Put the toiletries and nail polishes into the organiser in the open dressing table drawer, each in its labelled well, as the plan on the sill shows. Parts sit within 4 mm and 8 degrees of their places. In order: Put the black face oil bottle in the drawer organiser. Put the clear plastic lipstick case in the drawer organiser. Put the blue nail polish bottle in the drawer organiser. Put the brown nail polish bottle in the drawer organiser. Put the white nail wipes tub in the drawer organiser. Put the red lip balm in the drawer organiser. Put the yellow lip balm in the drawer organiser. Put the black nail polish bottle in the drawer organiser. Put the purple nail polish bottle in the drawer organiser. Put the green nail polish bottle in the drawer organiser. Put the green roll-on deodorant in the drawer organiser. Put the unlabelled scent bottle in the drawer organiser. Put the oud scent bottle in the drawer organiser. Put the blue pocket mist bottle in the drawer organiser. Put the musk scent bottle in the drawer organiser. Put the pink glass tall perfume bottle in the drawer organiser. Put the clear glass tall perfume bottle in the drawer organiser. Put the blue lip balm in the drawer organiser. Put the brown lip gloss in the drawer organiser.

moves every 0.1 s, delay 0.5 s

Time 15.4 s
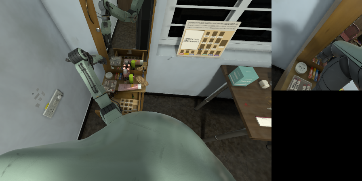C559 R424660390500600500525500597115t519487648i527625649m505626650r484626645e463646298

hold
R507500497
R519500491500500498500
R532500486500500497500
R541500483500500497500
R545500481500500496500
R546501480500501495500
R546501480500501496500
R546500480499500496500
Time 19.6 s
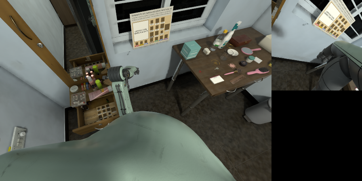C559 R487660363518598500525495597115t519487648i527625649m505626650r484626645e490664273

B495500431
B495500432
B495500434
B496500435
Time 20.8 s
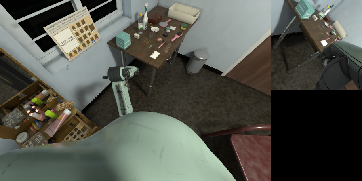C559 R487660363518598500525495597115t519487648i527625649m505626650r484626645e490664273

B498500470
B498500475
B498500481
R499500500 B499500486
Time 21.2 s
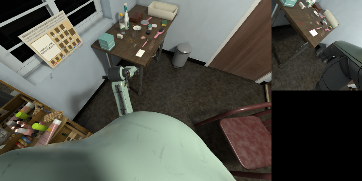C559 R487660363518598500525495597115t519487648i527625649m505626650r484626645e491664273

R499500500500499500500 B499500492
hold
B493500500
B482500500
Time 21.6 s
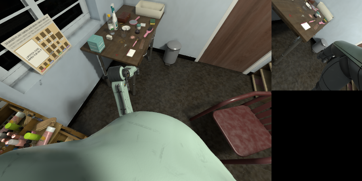C559 R487660363518598500525495597115t519487648i527625649m505626650r484626645e490664273

B470500499
B460500499
R499498498501500500500 B452500499
B447500499
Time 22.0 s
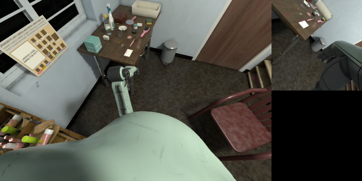C559 R487660363518598500525495597115t519487648i527625649m505626650r484626645e491664273

B444500499
R500500499 B445500500
B448500500
B454500500
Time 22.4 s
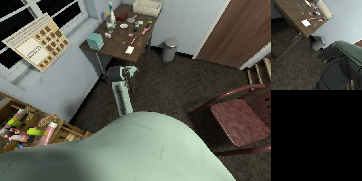C559 R487660363518598500525495597115t519487648i527625649m505626650r484626645e491664275

B463500500
B473500500
B485500500
B495500501
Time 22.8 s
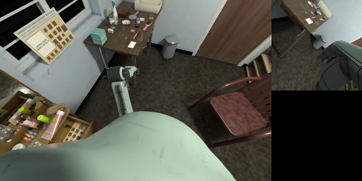C559 R487660363518598501525494597115t519487648i527625649m505626650r484626645e491664276

B501500505
B502500511
B501500517
B501500522
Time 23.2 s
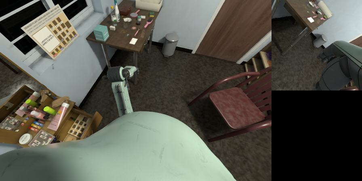C559 R487660363518598501525494597115t519487648i527625649m505626650r484626645e491664274

R499499499 B502500526
B503500530
B503500535
B503500540
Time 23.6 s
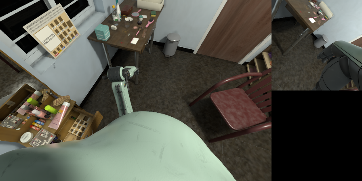C559 R487660363518598501525495597115t519487648i527625649m505626650r484626645e491664272

B503500544
R499500500 B503500547
B504500551
B504500555
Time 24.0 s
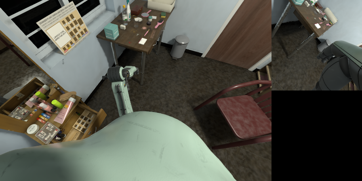C559 R487660363518598501525495597115t519487648i527625649m505626650r484626645e491664272

B504500558
B504500560
B505500563
B505500566
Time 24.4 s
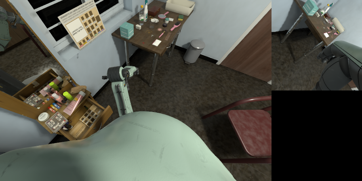C559 R486660363518598501525495597115t519487648i527625649m505626650r484626645e491664273

R500500500 B505501567
B505501569
B505501569
B505501569
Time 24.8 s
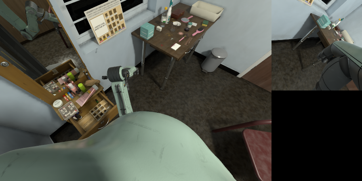C559 R486660363518598501525495597115t519487648i527625649m505626650r484626645e492664273

B505501569
R500500500 B505501570
B505501569
B505501568
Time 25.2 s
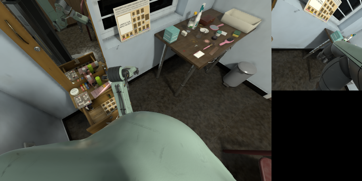C559 R486660363518598501525495597115t519487648i527625649m505626650r484626645e492664273

B505500566
B505500564
B504500562
B504500560
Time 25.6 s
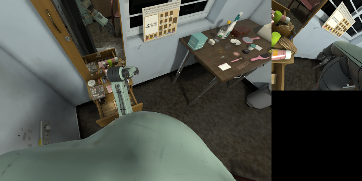C559 R486660363518598501525495597115t519487648i527625649m505626650r484626645e492664272

B504500557
B504500554
B504500550
B503500546
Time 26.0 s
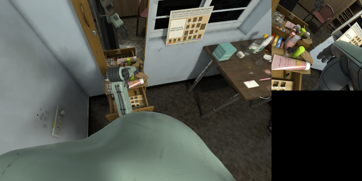C559 R486660363518598501525495597115t519487648i527625649m505626650r484626645e491664272

B503500542
B503500538
R501500500 B503500533
B502500528
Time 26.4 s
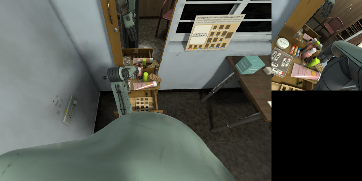C559 R486660363518598501525495597115t519487648i527625649m505626650r484626645e491664272

B501500523
B501500519
B501500514
R501500500 B501500508
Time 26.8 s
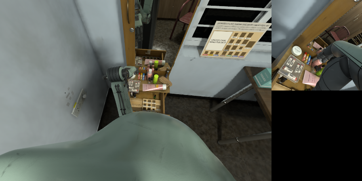C559 R486660363518598501525495597115t519487648i527625649m505626650r484626645e491664273

hold
hold
hold
hold
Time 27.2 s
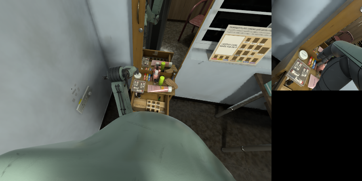C559 R487660363518598501525495597115t519487648i527625649m505626650r484626645e491664273

Ri499500500m500490500r500497500
Ri496500500m500464493r500471500
Ri494500499m501438469r501436480
Ri494500499m502442451r502432450
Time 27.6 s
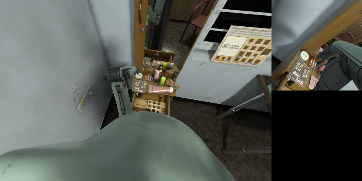C559 R487660363518598501525495597115t519487648i527625649m505626650r484626645e491664273

Rm503467450r503456442
Rr502485460
Rm501498488r501497484
Rr500499493
R500501500t500501500i500492502r500501495
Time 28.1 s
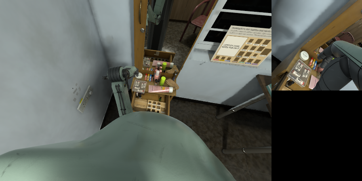C559 R487660363518598501525495597099t519487648i523625649m504586640r484592643e491664273

R505510498501505501500t500504501i500489502
R511522495502511503500t500508501i500487501
R517536493503517504500t500510501i500489500
R522545491504521505500t500511500i500489500
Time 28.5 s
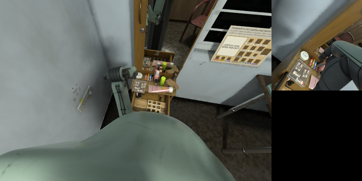C559 R487660363518598501525495597083t520487648i520625648m508553591r487547585e491664273

R524549490505523505500t500510500i500490500
R524549489506524505500t500510500i500489500
R524549489506524504500t500511500i500489500
R524550490506524503500t500511500i500489500
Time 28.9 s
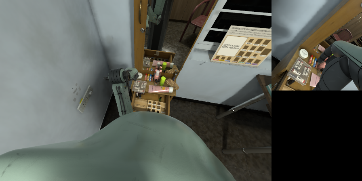C559 R489665362516599501532494594073t520491648i520614650m508553590r487548580e492665269

R524550490507524503500t500511500i500495500
R523550489507524502500t500510500i500495500
R522548489507524501500t500501500i500498500
R521545490507523501500t500508499i501488498m500500497r500500498
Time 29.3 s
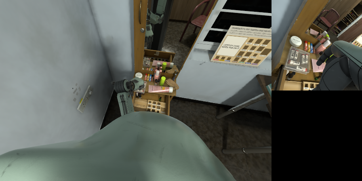C559 R497683359510600502559492580055t520503649i520602650m508553590r487548580e496668255

R517537492506518500500t500501500i500499500m500500499r500499500
R512527494504513500500t500504500i499502500r500500501
R506514497502507500500t500505500i500498500r500501500
Rt501515498i501487498m500500497r500500497
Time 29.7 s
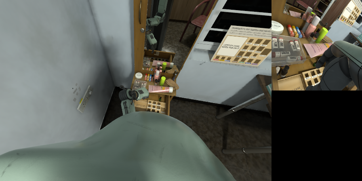C559 R509708354506599510587490549034t520518649i520590650m508553590r487548580e498668246

Rt500501500i500501500m500500501r500499500
Ri499507501r500500501
hold
hold
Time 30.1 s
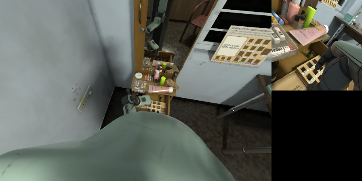C559 R517724350509598516597488522028t520522649i520586650m508553589r487548580e499668245

R498503504504499502500t500502500i500499500
R497506509508498504500t500506500i500495500
R495511514513497506500
R493515519517496508500t500504500i500495500
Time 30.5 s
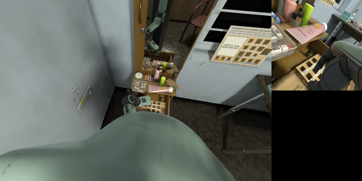C559 R517725350509598517597488520022t520527648i520585649m508553589r487548579e499668246

R493517522520495509500
R492517523521495510500t501510498i502489498m500500498r500500498
R493514518517495509500t500501500i500498500m499500500r500499500
R495510514513496506500t500506499i501493499m500500499r500500499
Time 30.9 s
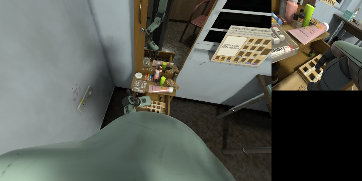C559 R516726352506597522597489521023t520527649i520586650m508553590r487549580e499668245

R497505508507498503500t499496501i499504501m500500501r500500501
hold
R500500500501500500500
hold
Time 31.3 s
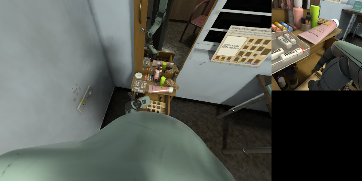C559 R512733363491587548597496525014t520533648i520580650m508553589r487549579e499668241

hold
hold
R498504507504499502500
R496507514507498504500
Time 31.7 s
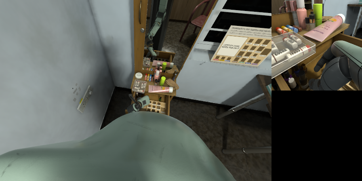C559 R510735367485581557596498529013t520534648i521579650m508553589r487548579e499668241

R495506516507497504500
R495505515506498503500
R496503512505499502500
R497502508504499502500
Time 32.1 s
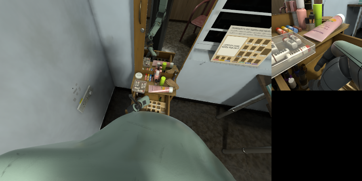C559 R510736368484580558596498529015t519532649i520580650m508553590r487548579e499668240

hold
R500500501
hold
Rt500504500i500497500
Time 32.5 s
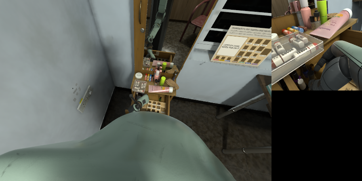C559 R508738375478573565595500532015t519532649i520580650m508553590r487548579e499668245

Rt500506500i500495500
hold
Rt500505500i501495500
Rt500504500i501495500
Rt500500499i500499500
Rt500505498i500495498m500500499r500500499
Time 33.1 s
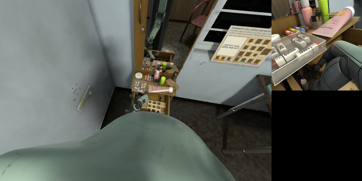C559 R507738376477571567595500533014t519533649i520579650m508553590r487548579e499668246

Rt501510497i501491497m500499496r500500496
Rt501513496i502488496
Rm500500496r500500496
Rt501512497m500500496r500500497
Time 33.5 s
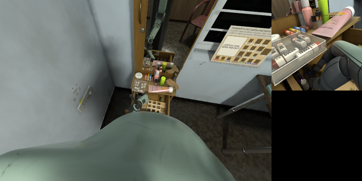C559 R507738376477571567595500533007t520538649i521575650m508553590r487548579e499668246

Rm500500496r500500497
Rm500500496r500501497
Rm500500496r500501497
hold
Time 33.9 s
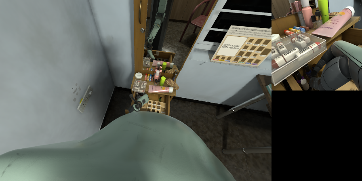C559 R507738376477571567595500533004t520539648i521573650m508552587r487549576e499668246

R501497498500501500500m500500496r500501497
R503493495502503500500
R506488490501505499500
R508482484497507497500m500502498r500501498
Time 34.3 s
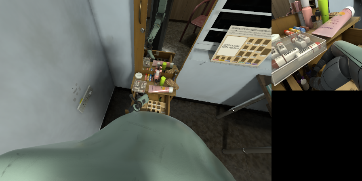C559 R507738376477571567595500533004t520539648i521573650m508552582r487549572e499668246

R510482483492505497500
R510489487488499498500
R511496491486495499500
R511497492486492500500
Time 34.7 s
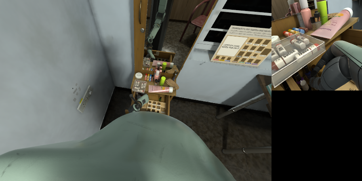C559 R508737375478570568595500531004t520539648i521573650m508553577r487550569e499668245

R510497492487489501500
R511497492489487501500
R512496493491486501500
R512496493494485502500
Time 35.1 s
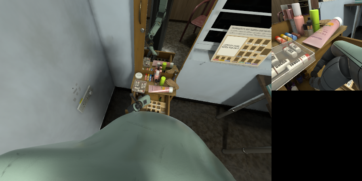C559 R513731369484577561597499526005t520539648i521573650m508555575r487551567e499668240

R511496492496484502500
R512497491497483502500
R512497491500483502500
R512497491502483502500
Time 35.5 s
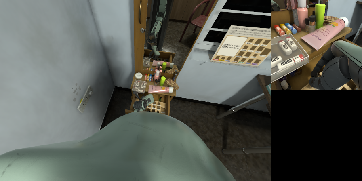C559 R516730365477587544593506538005t520539648i521573650m508555575r487551567e499668239

R512498490503483502500
R512498489504483502500
R512499488505483503500
R512500487506483504500
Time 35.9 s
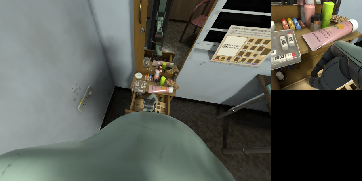C559 R521729360464589528579513560005t520539648i521573650m508555575r487551567e498668240

R513500486506482504500
R515500484506480506500
R517501483507479507500
R518504483506478508500
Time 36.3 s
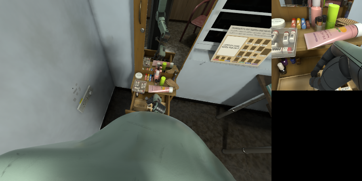C559 R526728355455586522560512579005t520539648i521573650m508555575r487551567e497668241

R517506483505478509500
R514507486503481508500
R510507490502486505500
R505504494500492502500
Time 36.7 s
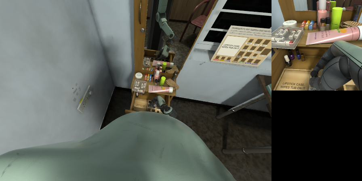C559 R532727349443581516536507593005t520539648i521573650m508555575r487551567e501668247

hold
hold
hold
hold
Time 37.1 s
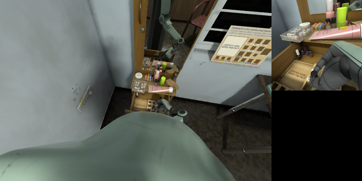C559 R538729341431572503505500600005t520539648i521573650m508555575r487551567e515666258

R499503501
R499505502500500501500
R499504501
R500504500
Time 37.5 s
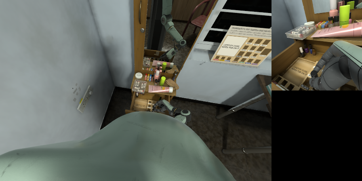C559 R539730340430571499498500600005t520539648i521573650m508555575r487551567e520665260

R500504500
R500503500
hold
hold
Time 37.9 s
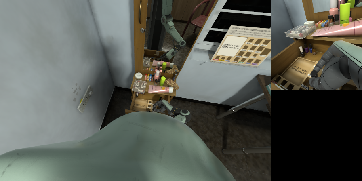C559 R539731340429570499498500600005t520539648i521573650m508555575r487551567e520665261

R500500500t502512497
hold
hold
R500503500
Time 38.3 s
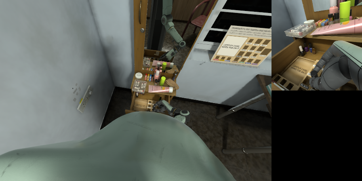C559 R539733340429570499498500600005t520539648i521573650m508555575r487551567e521664262

R500506500
R500507500
R500506500
R500504500
R500502500
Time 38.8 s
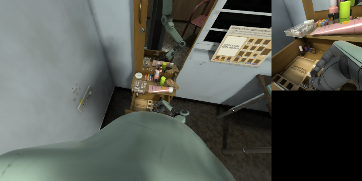C559 R539733340429570499498500600005t520539649i521573650m508555575r487551567e521664262

hold
hold
hold
R500501500
